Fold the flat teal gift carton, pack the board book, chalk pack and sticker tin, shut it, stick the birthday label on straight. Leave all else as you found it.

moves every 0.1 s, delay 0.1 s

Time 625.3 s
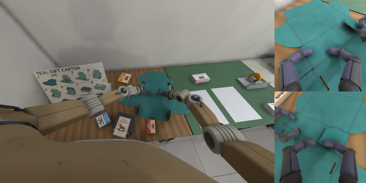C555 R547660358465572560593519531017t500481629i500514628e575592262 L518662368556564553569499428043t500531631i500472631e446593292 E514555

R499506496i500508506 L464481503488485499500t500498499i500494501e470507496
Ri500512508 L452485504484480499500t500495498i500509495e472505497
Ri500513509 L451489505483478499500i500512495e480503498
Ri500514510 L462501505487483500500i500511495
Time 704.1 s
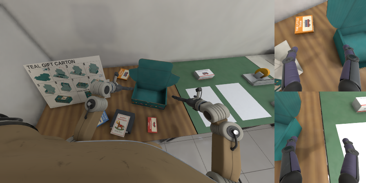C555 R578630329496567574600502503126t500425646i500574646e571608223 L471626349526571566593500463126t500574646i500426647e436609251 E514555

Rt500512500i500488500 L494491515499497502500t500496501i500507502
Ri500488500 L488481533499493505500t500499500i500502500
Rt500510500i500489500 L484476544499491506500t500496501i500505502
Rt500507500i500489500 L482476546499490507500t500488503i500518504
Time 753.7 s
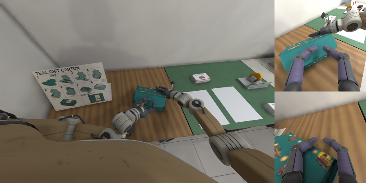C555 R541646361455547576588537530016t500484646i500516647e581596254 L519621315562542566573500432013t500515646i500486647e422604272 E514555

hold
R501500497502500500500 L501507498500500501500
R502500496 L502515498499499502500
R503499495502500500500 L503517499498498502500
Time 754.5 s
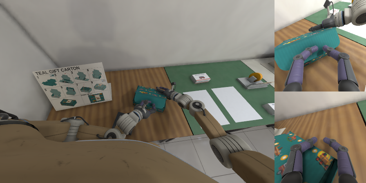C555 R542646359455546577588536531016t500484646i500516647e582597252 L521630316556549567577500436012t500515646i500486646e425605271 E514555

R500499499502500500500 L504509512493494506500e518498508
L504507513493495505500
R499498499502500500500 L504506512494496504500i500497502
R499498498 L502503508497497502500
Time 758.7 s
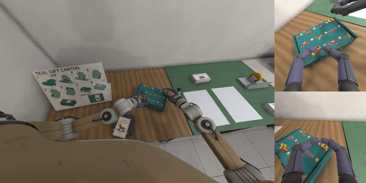C555 R549630342467537587594507532003t500489644i500509644e591604227 L509635329553560560567514427015t500516646i500484647e416604268 E514555

R503496489499497496500t500503501i500497501 L463496462524516511500t500502500i500498500
Rt500504500i500495500 L463497462523516511500t500501500
Rt500505500i500495500 L463496460523516511500t500502500i500497500
Rt500504499i500494498 L464496458524516511500
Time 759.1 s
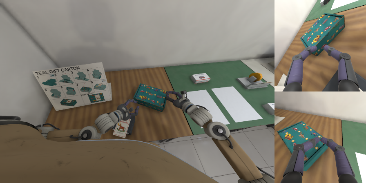C555 R552628335466542584593499538000t500491646i500508647e597602224 L494634313559548565544548424019t500518646i500483647e397599259 E514555

Rt500511495i500483492 L465495456524516511500t500502500i500498500e462473483
Rt500514493i500480489 L465495454524516511500e466472485
Rt500507497i500490495 L465495453524515511500t500502500i500498500e471473485
Rt500502499i500496498 L466494450525514512500
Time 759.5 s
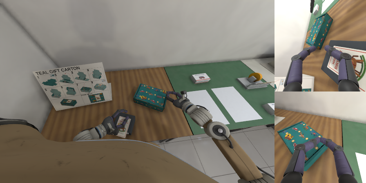C555 R552628335466542584593499538000t500494646i500505646e597602224 L480632296567537564517576437024t500520646i500480647e381589251 E514555

L467495449525512512500t500503500i500497500
Ri500496498 L470501449524510512500t500502500
L475510451523507512500
L488529465517500510500
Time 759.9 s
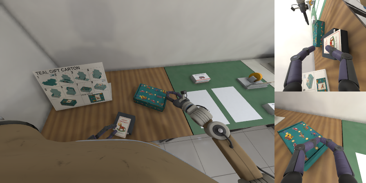C555 R552628336466542584593500538000t500493646i500506647e598602224 L466631274573529562492594467029t500523646i500478647e373579244 E514555

Rt500502498 L501542483508493506500
L505530493503494503500
Ri500496498 L503511497
hold
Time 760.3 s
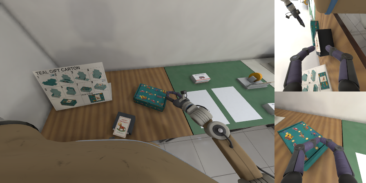C555 R552628336466542584593500538000t500492645i500506646e597602224 L463644265568525569483597482030t500523646i500477647e382587232 E514555

hold
hold
hold
L502499508t500497499i500505498
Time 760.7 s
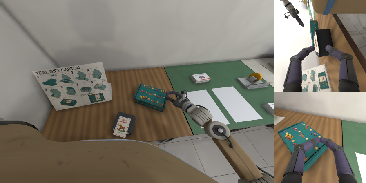C555 R552628336466542584593499538000t500492645i500505646e598602224 L464645265568526569482597481030t500523646i500477647e382587232 E514555

L504499517t500493498i500511497
L504499521t500497499i500505499
L504499519t500491497i500514495
Rt500502499 L503498511t500499500i500502500
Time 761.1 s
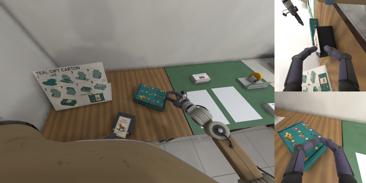C555 R552628336466542584593500538000t500492645i500505646e597602224 L465645272568526569482597482018t500519645i500484645e381587235 E514555

Lt500492498i500512496
Lt500504502i500492503
Ri500497499 Lt500500502i500496503
L500499499t500500501i500500501
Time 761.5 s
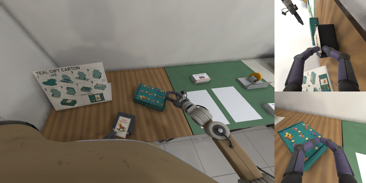C555 R552628336466542584593500538000t500492645i500505646e597602224 L465644274568526569482597481010t500515644i500489644e381588237 E514555

Lt500499501i500498502
Lt500495498i500508497
Lt500497501i500500501
Lt500496499i500506498
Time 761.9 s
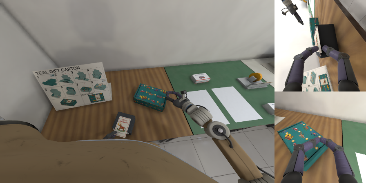C555 R552628336466542584593500538000t500492645i500506646e597602224 L465645274568526569482597481006t500513645i500490645e381588237 E514555

Lt500500501i500498502
Lt500495498i500508497
Lt500497501i500501502
Li500502501
Lt500498501i500496501
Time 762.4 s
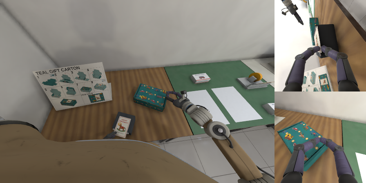C555 R552628336466542584593500538000t500492645i500506646e597602224 L465645274568526569482597481000t500509645i500493645e381588237 E514555

Li500501500
Lt500493497i500512495
Lt500486493i500524488
Lt500481489i500530482
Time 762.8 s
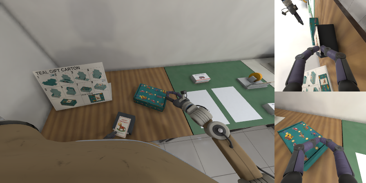C555 R552628336466542584593499538000t500492645i500506646e598602224 L465645274568526569482597481000t500507646i500492646e381587237 E514555

hold
Lt500481489
hold
hold
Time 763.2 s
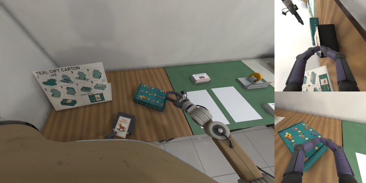C555 R552628336466542584593500538000t500492645i500506646e597602224 L465644274568526569482597482000t500505645i500494645e381588237 E514555

L500493499e498499504
L500486499e495495505
Rt500503499 L499476499e490490505
L500466500e487487506
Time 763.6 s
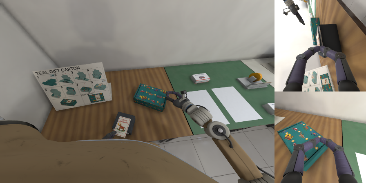C555 R552628336466542584593500538000t500492645i500506646e597602224 L466641274568526569482597481000t500505645i500494645e380587238 E514555

L505461507500501499500
L512461518499503499500
L522475532498504498500
L531492541498503498500
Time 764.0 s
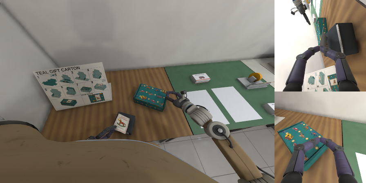C555 R552628336466542584593499538000t500492645i500506646e597602224 L469626280569527567482596480000t500505645i500494645e374581243 E514555

L535500545497503498500
L535501545497503498500
L535501545497502498500
L535501545496502499500e524515535
